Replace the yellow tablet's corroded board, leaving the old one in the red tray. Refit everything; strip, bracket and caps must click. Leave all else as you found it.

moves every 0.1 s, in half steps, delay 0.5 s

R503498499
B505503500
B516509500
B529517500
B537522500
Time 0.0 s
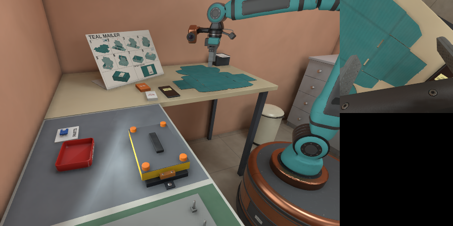C529 R558563496500600501469501405110

B536522499
B526515499
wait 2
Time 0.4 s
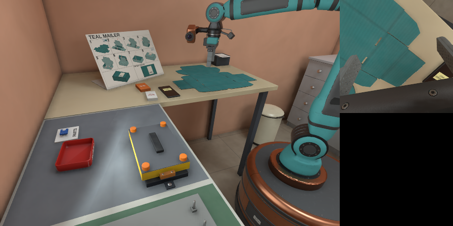C529 R554563496499600500469500405110

hold
hold
hold
hold
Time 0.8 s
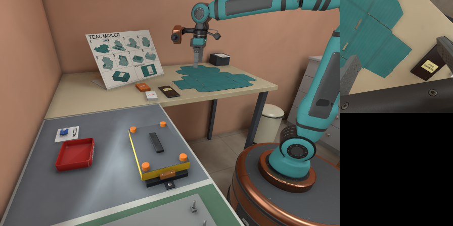C529 R540563492500600501469501405110

hold
R496498467500506500500
R489498433500512500460
R483498393500518500460
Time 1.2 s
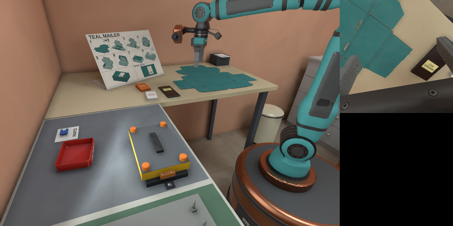C529 R540563493500600501469500405110

R480498371500522500460
R477498360500524500460
R475498355500524500471
R475498353500524500500
R475500353499526502500
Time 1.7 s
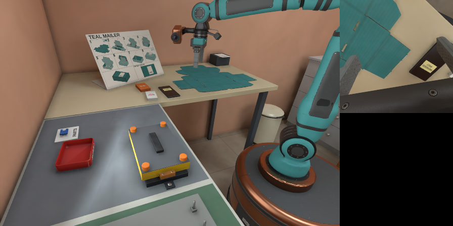C529 R539563489500600500467500406104

R475500353497526501500
R475502353497526501500
R475502353498526499500
R475504353498526499500
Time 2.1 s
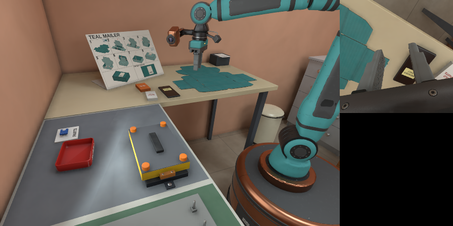C529 R536563469500600501456501410035

R475504353500526500500
R475504353499524502500
R475504353499524502500
R475506353497524501500
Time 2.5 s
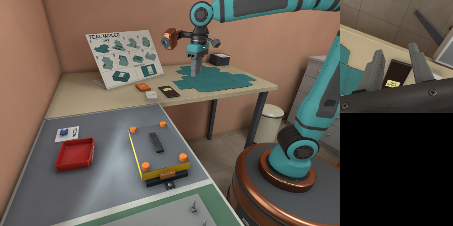C529 R532563446500600501444501417035

R475508355498526499500
R475510355498526499500
R475510355498526499500
R475512355497526501500
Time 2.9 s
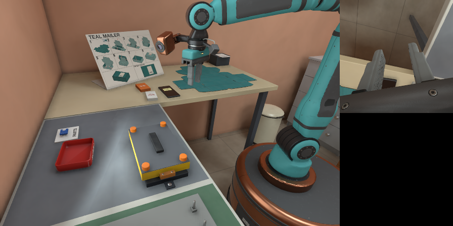C529 R527564423500600501433501426035

R475514355497526501500
R475516355497526501500
R475518355498524499500
R476520357498524499500
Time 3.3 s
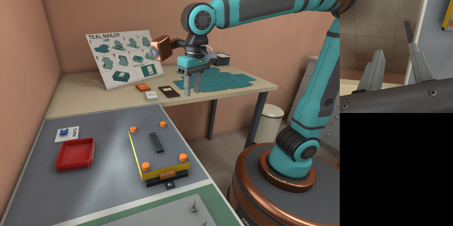C529 R523566400500600501423501436035

R478526364500524500500
R479530373500522500500
R484534398500518500500
R487534424498512499500
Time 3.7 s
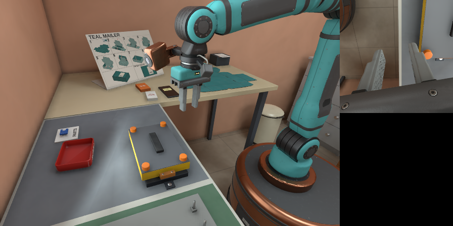C529 R519568377500600501415500447035

R495526458497508501500
hold
R502504494
hold
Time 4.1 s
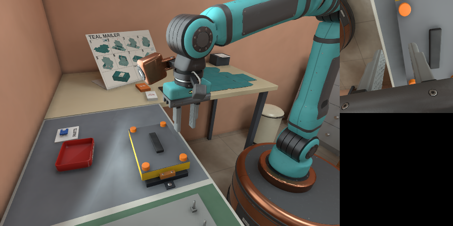C529 R515572355500600501409500459035

hold
hold
hold
R503494503
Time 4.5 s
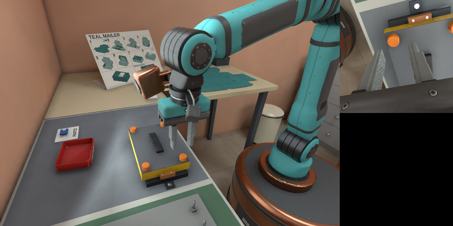C529 R514577345500600500407500464035

hold
hold
hold
hold
R506506500
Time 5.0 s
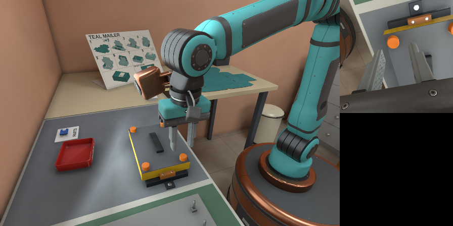C529 R514577344500600500407500465035

R510516501
R513528500
R510536501
R506540500
R504538501
R502530501
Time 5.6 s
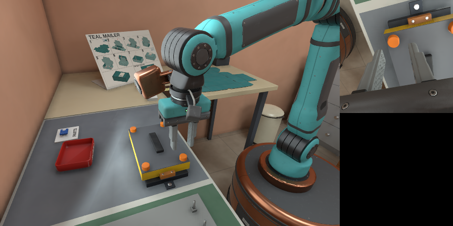C529 R514577345500600500406500465035

hold
R502506501
hold
R502498501500500500465
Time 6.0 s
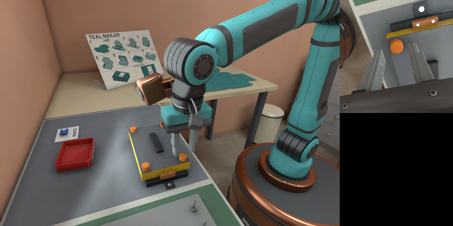C529 R515582345500600500407500465035

hold
hold
hold
hold
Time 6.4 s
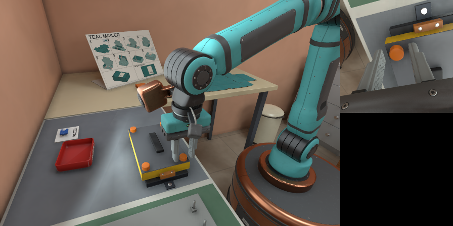C529 R515587345500600500407500465035

hold
R501466503501500496500
R494440498502500494500
R458434486501500498500
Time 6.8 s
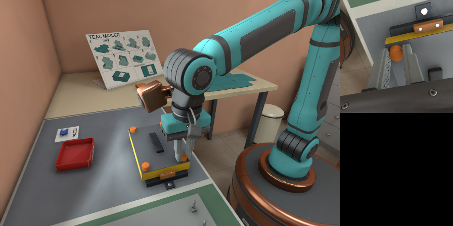C529 R515587345500600500407500464019

R417454470499500504500
R382484456
R367498451
R363498450
R370504453
R396534463
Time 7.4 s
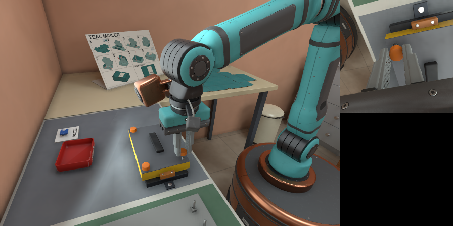C529 R514580344502600501407502465019

R429568474
R462588487
R483588494
R496570499
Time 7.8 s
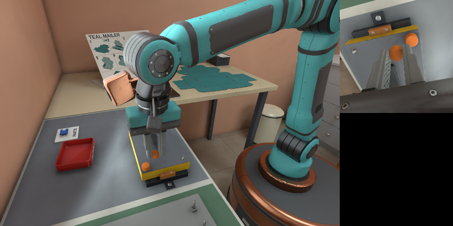C529 R494579337501600500407501465019

R500550500
R502526501
hold
hold
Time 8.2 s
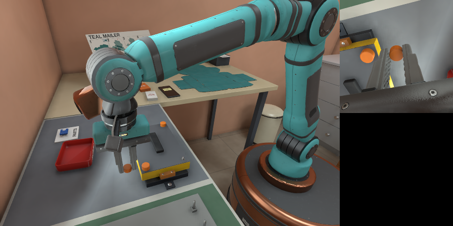C529 R480587332501600500407501464019

hold
R502498501500500500516
hold
hold
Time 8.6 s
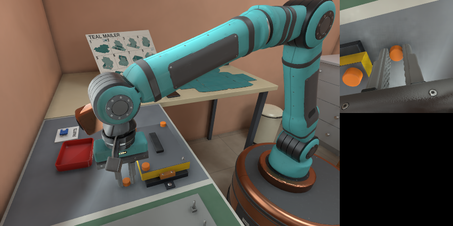C529 R479597331500600500407500465019

hold
R501494503
R501480503
R501462503
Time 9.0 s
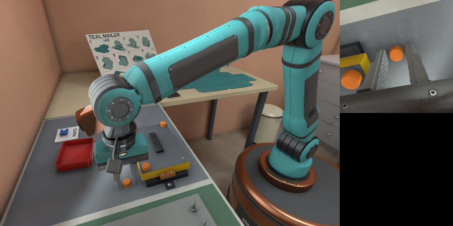C529 R479597331500600500407500465035

R504426501
R503396503
R506372508
R510368520
R524400554
R537440590
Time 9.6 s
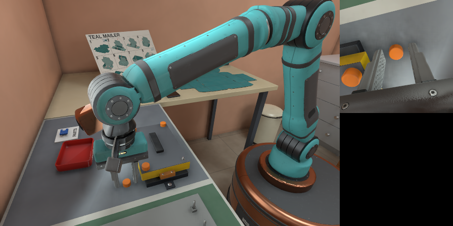C529 R479596331500600500407500465035

R549474620
R553490632
R554494634
R556496635
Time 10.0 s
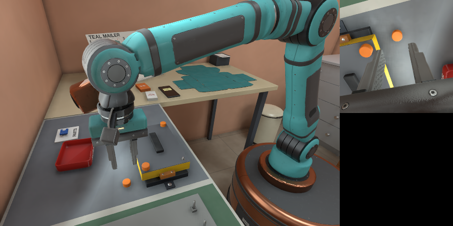C529 R480578332500600500406500465035

R556500635
R556506635
R553524627
R546544614
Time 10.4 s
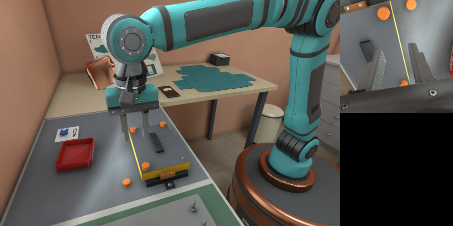C529 R484571345500600500406500465035

R534562583
R521570551
R509562522
R506546508
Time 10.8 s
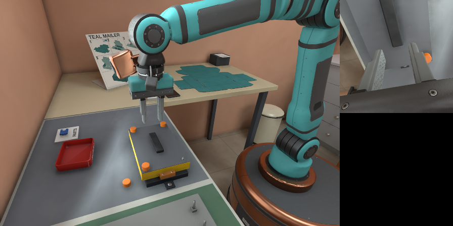C529 R494572369500600500406500465035

R503526503
hold
R502502501
hold
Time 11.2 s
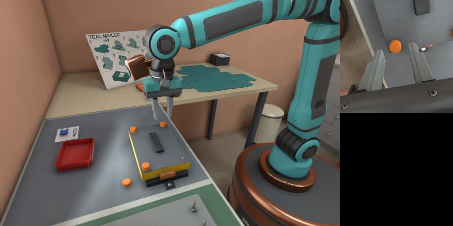C529 R500580384500600500407500464035

R502498501499500502465
hold
hold
R504496501
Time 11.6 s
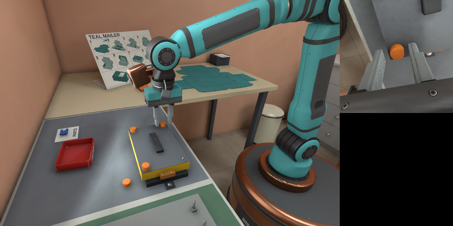C529 R500586385500600500407500464035

hold
hold
R504470501501500496500
R497446503502500494500
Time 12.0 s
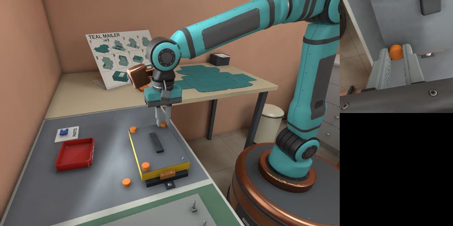C529 R500587385500600500407500464019

R469434517501500496500
R438452534499500502500
R410492548
R405526553
R415556547
R435574537499500502500
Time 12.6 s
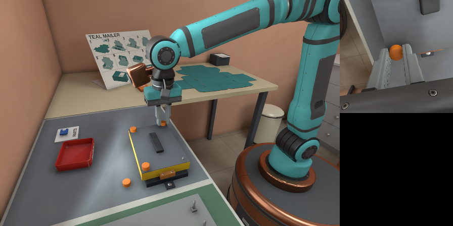C529 R500584385501600501407501464019

R458578524
R479572514
R492554506
R499538504
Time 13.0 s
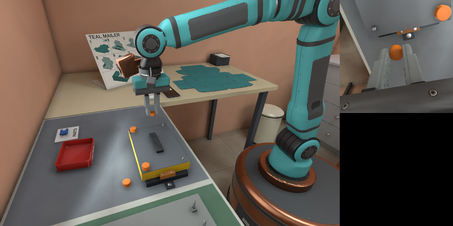C529 R488580391501600500407501464019

hold
hold
R502502501
hold
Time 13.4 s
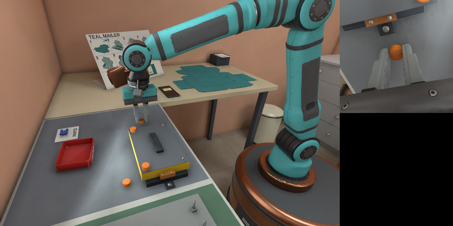C529 R479592395500600500407500464019

R502498501
hold
R502498501500500500516
hold
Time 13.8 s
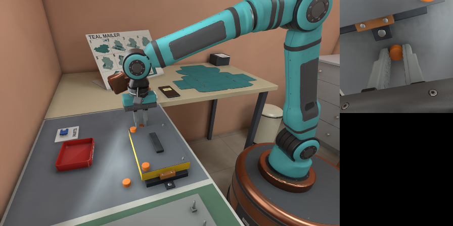C529 R479597396500600500407500464019

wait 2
R503478499
R501446492
R497412476
R495390452
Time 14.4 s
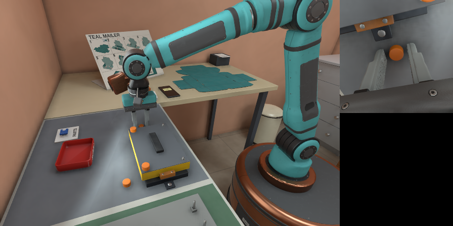C529 R479597396500600500407500464035

R490396423
R487420394
R488466397
R491518425
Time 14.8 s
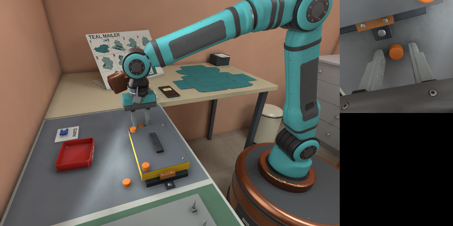C529 R479596395500600500407500464035

R497548463
R502552488
R503538499
hold
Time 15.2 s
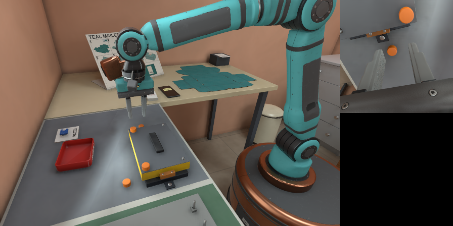C529 R477579385500600500406500465035

hold
hold
hold
R502496501500500500465
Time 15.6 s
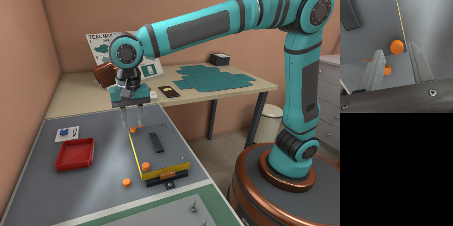C529 R476584376500600500407500464035

hold
hold
hold
hold
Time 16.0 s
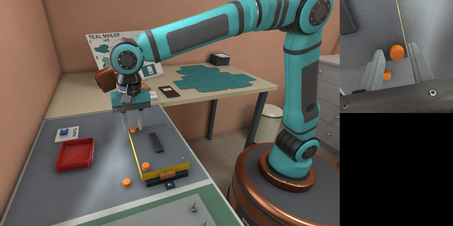C529 R476587376500600500407500464035

hold
R504468501501500498500
R502444494502500494500
R501438460501500498500
R497458421499500502500
R494488386499500504500
R493500369
